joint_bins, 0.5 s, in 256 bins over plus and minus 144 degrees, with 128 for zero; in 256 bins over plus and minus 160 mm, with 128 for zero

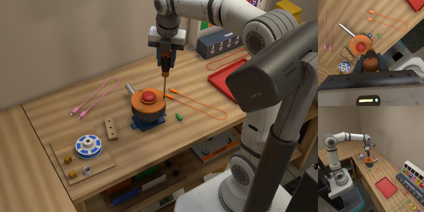R joints -4 3 107 0 70 -134, 484 25 1122, 1 0 -100, -67 -74 0, 31. Torso joints 469. Base. Camera -334 593 1920, 59 -39 -71, -53 -84 2

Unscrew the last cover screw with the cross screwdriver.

128 127 128 128 128 179 51 128 128 128 128
